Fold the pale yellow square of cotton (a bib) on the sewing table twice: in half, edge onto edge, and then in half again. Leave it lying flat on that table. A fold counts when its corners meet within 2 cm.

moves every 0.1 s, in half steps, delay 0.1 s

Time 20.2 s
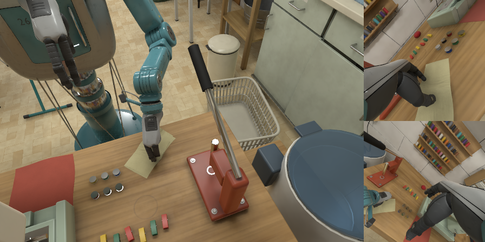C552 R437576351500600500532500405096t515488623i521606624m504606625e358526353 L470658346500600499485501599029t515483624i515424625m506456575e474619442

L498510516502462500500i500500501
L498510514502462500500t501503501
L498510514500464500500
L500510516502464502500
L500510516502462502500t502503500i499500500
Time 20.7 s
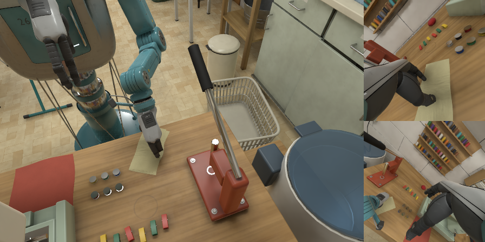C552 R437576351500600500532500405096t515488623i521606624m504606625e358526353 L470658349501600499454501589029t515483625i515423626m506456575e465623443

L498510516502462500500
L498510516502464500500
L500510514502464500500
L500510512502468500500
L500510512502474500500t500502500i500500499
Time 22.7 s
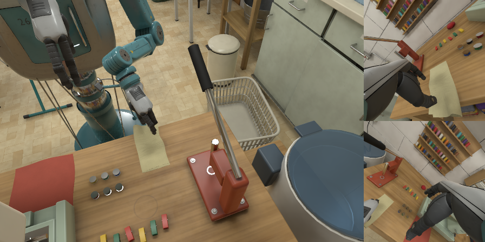C552 R437576351500600500532500405096t515488623i521606624m504606625e358526353 L465648364514597481441524577035t515488625i515419625m506456575e463625461

L483502539478526489500
L485502538476526489500
L487506536476526489500
L488510532474524487500
L490516528470520490500
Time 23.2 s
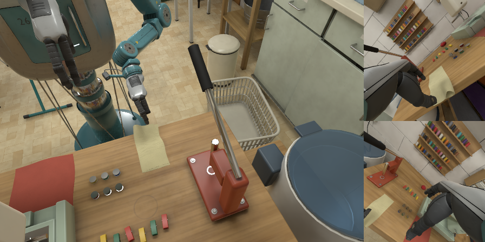C552 R437576351500600500532500405096t515488623i521606624m504606625e358526353 L461648373518589458466546582035t515487625i515419625m506456575e470617483

L492524519470514490500e454492550
L497534510473506492500e437506531
L498542500477504493500e441514510
L501544490483502494500
L502532486490500497500
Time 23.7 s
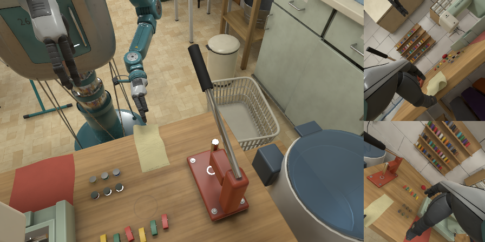C552 R437576351500600500532500405096t515488623i521606624m504606625e358526353 L459655377519574435479567571035t515487625i515419625m506456575e458616494

L503514490496500499500
hold
hold
L499502496t500498500i500503500
L501504494t500496500i500505500
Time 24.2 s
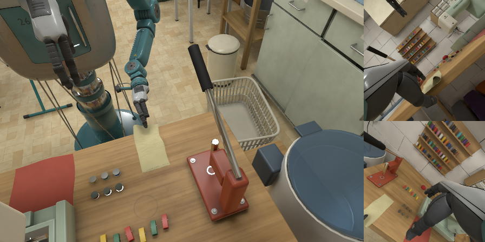C552 R437576351500600500532500405096t515488623i521606624m504606625e358526353 L460659375520571432481571568035t515487625i515419625m506456575e458617491

L501506494t500496500i500505500
L501508494t500495500i500505500
L501508494t500496500i500505500
L503508496t499496500i500505500
L501510496t499495500i500505500
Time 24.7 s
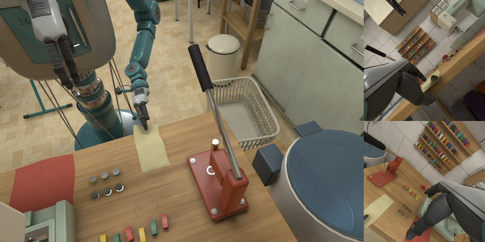C552 R437576351500600500532500405096t515488623i521606624m504606625e358526353 L460661373520571432480571568026t515482625i515426625m506456575e458618489

L501508496t500495500i500505500
L501504496t500495500i500505500
L501498496t500494500i500505500
L501496496t500494500i500505500
L501494496t500494500i500505500
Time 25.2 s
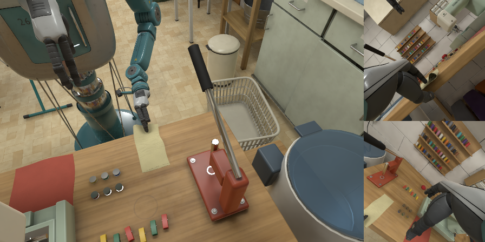C552 R437576351500600500532500405096t515488623i521606624m504606625e358526353 L461662372520571432480571568015t515475625i515433625m506456575e459619488

L501496496t500494500i500505500
L501496496t500494500i501505500
L501494496t500494500i501506500
L500494498t500494500i501506500
L500494500t500494500i501506500
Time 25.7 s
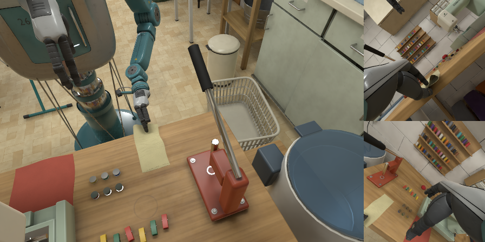C552 R437576351500600500532500405096t515488623i521606624m504606625e358526353 L461661371520571432480571568003t515466625i516441626m506456575e458619487

L500494502t500494499i501506499
Lt500493500i501507499
L500498500t500498499
Li501507498
L500498498500500502500t500494498
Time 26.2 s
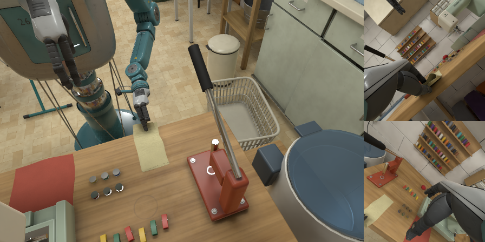C552 R437576351500600500532500405096t515488623i521606624m504606625e358526353 L461659371520571432480571568000t515461626i517445626m506456575e458619488

L501490496508500503500t500487497i501510497m500500498
L503478494515500504500t501486496i502511496m500500497
L505468489521500507500t501489497i502510497m500500497
L504472487530500510500t501488496i502511496m500500497
L502478486536500511500t500487496i501512496m500500497
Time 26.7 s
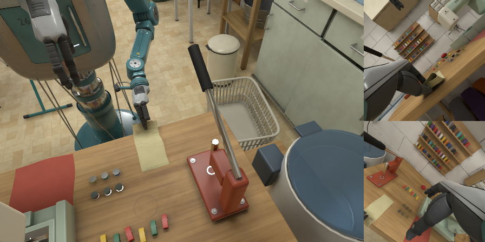C552 R436576351500600500532500405096t515488623i521606624m504606625e358526353 L461655370518577439478564574000t515461625i517446626m506456572e459619488

L502478486538502511500t500486495i501513495m500500497
L502478484538502511500t501485495i502514495m500500497
L506480483538500511500t502484494i503515494m500500497
L506482481538500511500t502483494i503517494m500500497
L505484477538500511500m500500497
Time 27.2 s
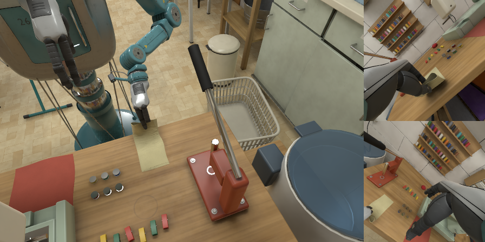C552 R437576351500600500532500405096t515488623i521606624m504606625e358526353 L462650367509594468473534590000t515460625i517446626m506456567e481615472

L506486473538500511500m500500497
L508488471538500513500m500499498
L510490468538500513500m500499498
L509492464536500511500
L511496458536500511500
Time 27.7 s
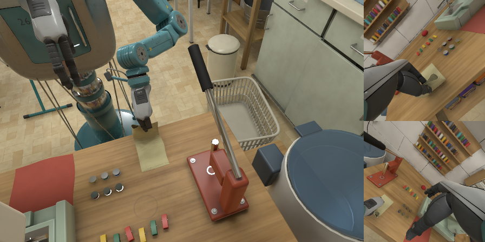C552 R437576351500600500532500405096t515488623i521606624m504606625e358526353 L464647361499600502472498596000t515461626i517447626m506455563e485614450

L514500452536500511500
L517504443531500508500
L520508435523500507500
L520518435513500504500
L516530441
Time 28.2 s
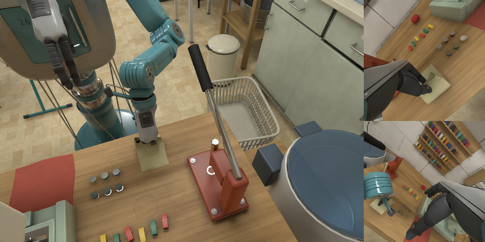C552 R437576351500600500532500405096t515488623i521606624m504606625e358526353 L467647348491595531474468591000t515461626i517447626m506455563e482608425

L513534458
L510532472
L506522485
hold
L500502500
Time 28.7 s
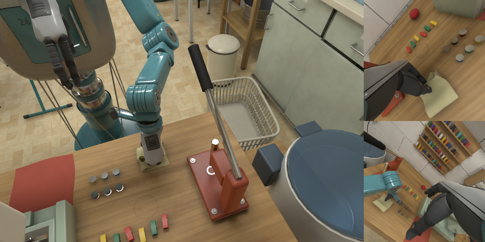C552 R437576351500600500532500405096t515488623i521606624m504606625e358526353 L470654338490594533474465590000t515461626i517447626m506455563e478605416

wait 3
L500500500
hold
L500500498t501488495i502510496m500500502
L501500494t500503498i499496499m500501507
L503498494t500515499i498481501m500501507
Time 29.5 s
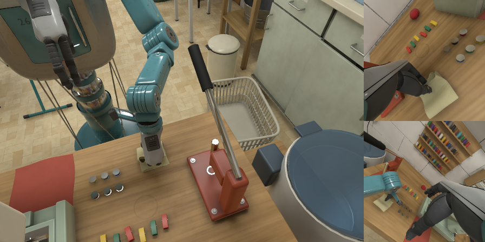C552 R437576351500600500532500405096t515488623i521606624m504606625e358526353 L470654338490594533474466590000t515461625i517447626m506455563e477606416

L503496494t500517499i498481499m500500506
L501496494i499484499m500499504
L501496492i500494499m500500502
L503496494t500502500m500500502
L503494494
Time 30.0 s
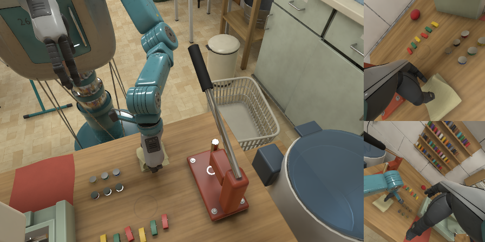C552 R437576351500600500532500405096t515488623i521606624m504606625e358526353 L471653336490594533474466590022t515478624i515428625m507455572e477605414

L502480500496500499500m500500502
L501464506492500497500
L500462514483500494500m500501501
L501470522475500491500
L502480528468500490500
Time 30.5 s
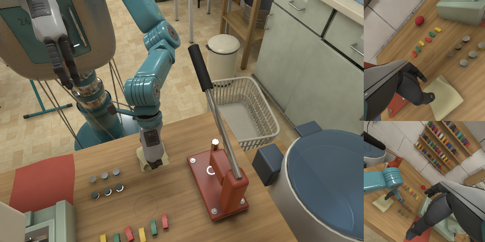C552 R437576351500600500532500405096t515488623i521606624m504606625e358526353 L471647336492596526473473592022t515479624i515428625m507456574e479605417

L502486528466500490500
L500492528466500490500
L500498528466500490500e517516579
L500502528466500490500
L501506526469500492500
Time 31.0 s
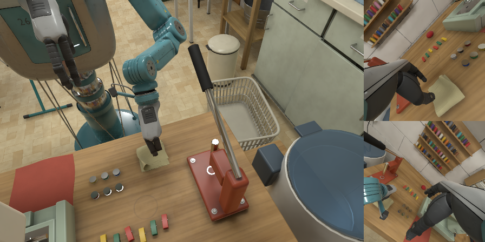C552 R437576351500600501532501405096t515488623i521606624m504606625e358526353 L472644342502600496472505596022t515479624i515428625m507457574e485611437

L501512522475500493500
L500516516481500494500
L501514508490500497500
hold
L500502500
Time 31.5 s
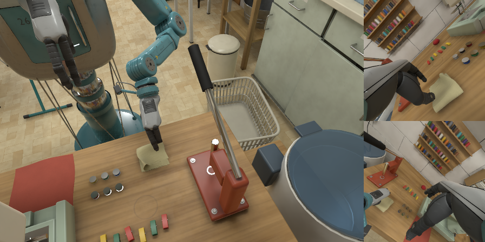C552 R437576351500600500532500405096t515488623i521606624m504606625e358526353 L472646347507597475473526593022t515479624i515428625m507457574e484614451

hold
hold
L513500506
L530498514
L539498517
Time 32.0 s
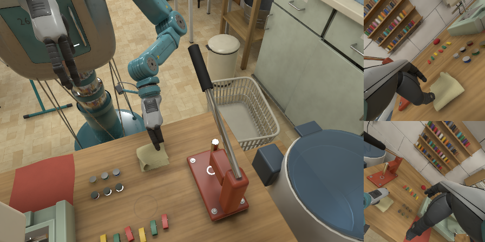C552 R437576351500600500532500405096t515488623i521606624m504606625e358526353 L474647348507597475473526593022t515479624i515428625m507457574e485614452

L536498515
L524498511
hold
L502500502
hold
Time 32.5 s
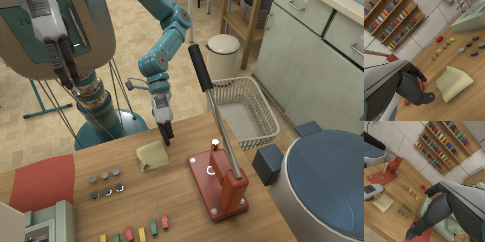C552 R437576351500600500532500405096t515488623i521606624m504606625e358526353 L480646351507597475473526593022t515479624i515428625m507457574e489611456

hold
L485502494
L468506486
L465522482
L474542483
L484546486
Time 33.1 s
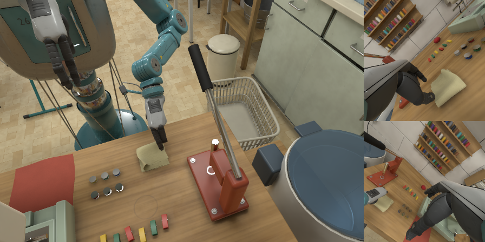C552 R437576351500600500532500405096t515488623i521606624m504606625e358526353 L475650348507597475473526593022t515479624i515428625m507457574e485614453

L496536486
L501522492
hold
hold
hold
L502488502
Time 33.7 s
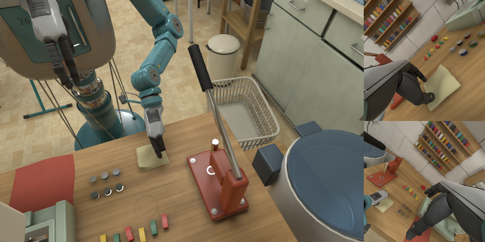C552 R437576351500600500532500405096t515488623i521606624m504606625e358526353 L474656346507597475473526593022t515478624i515428625m507457574e481616451

L507470505
L516456512
L525454521
L530464526e537474523
L525478523
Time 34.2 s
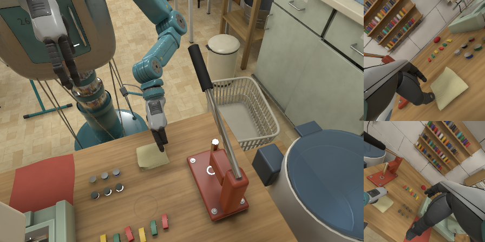C552 R437576351500600500532500405096t515488623i521606624m504606625e358526353 L477648348507597475473526593022t515479624i515428625m507457574e486613454

L516490514
L505498505500500498500
L500500500
L500500500500500500500
L500500500
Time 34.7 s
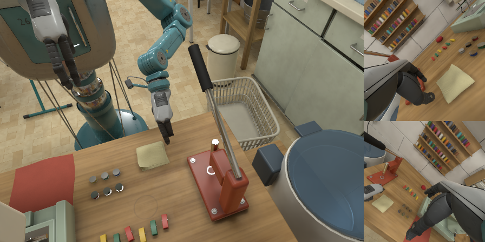C552 R437576351500600500532500405096t515488623i521606624m504606625e358526353 L480645351508596475473526593022t515479624i515428625m507457574e490611457

L497500496
L487500481
L477500463
L464502444
L455502431
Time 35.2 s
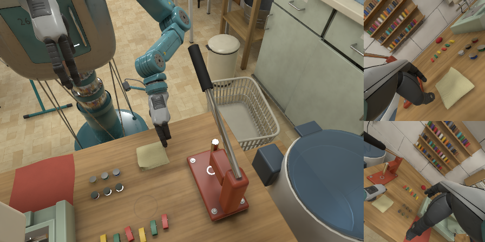C552 R437576351500600500532500405096t515488623i521606624m504606625e358526353 L478645348507597475473526593022t515479624i515428625m507457574e488612453

L452504424
L452510424
L460530443
L473546463
L485548482
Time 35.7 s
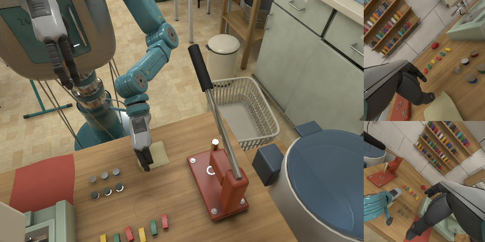C552 R437576351500600500532500405096t515488623i521606624m504606625e358526353 L466648329507597475473526593022t515479624i515428625m507457574e476616434

L493538493
L496522499
hold
hold
hold
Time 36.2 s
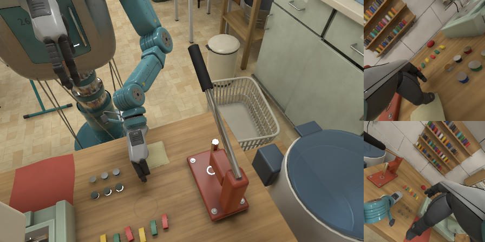C552 R437576351500600500532500405096t515488623i521606624m504606625e358526353 L464656327507597475473526593022t515478624i515428625m507457574e471618433

hold
L503482506t500504500i500497500
L506458515502500500500t500511500i499491500e525490507
L515440536504500501500t500515500i500486500
L524436557508500503500t500516500i500484500
L528442575513500504500
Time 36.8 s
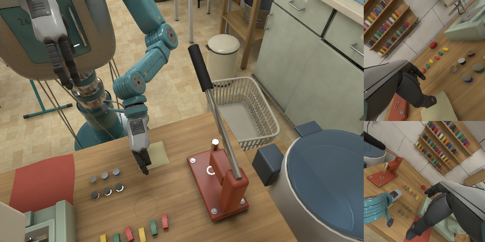C552 R437576351500600501532500405096t515488623i521606624m504606625e358526353 L466647332507597477473524593039t515490624i515416625m507457574e476616435

L531448585515500504500
L534458590515500504500
L534466588513500504500
L528476573510500503500
L521484554508500503500
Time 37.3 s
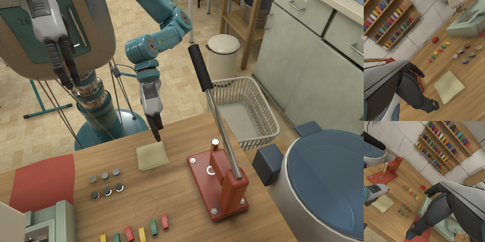C552 R437576351500600500532500405096t515488623i521606624m504606625e358526353 L474635355504599488473513595051t515498624i515408625m507457574e489610449

L512492529506500501500
hold
hold
hold
hold
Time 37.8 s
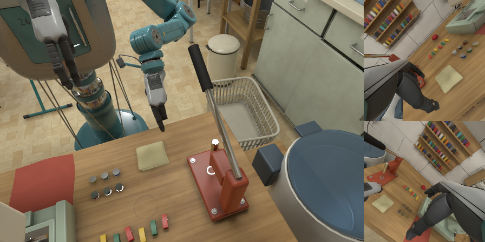C552 R437576351500600500532500405096t515488623i521606624m504606625e358526353 L476634360503600491473509596051t515498624i515408625m507457574e493608454

hold
hold
hold
hold
hold
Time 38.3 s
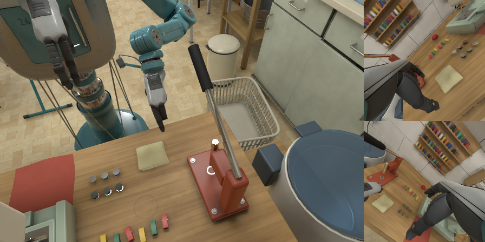C552 R437576351500600500532500405096t515488623i521606624m504606625e358526353 L476634360503600491473509596051t515498624i515408625m507457574e493608454

hold
hold
hold
hold
hold
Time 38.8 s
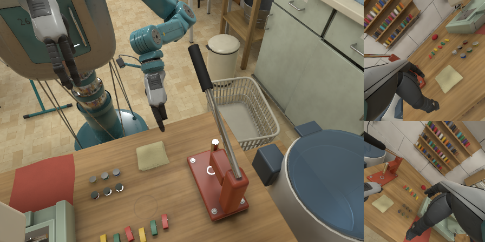C552 R437576351500600500532500405096t515488623i521606624m504606625e358526353 L476634360503600491473509596051t515498624i515408625m507457574e493608454

done
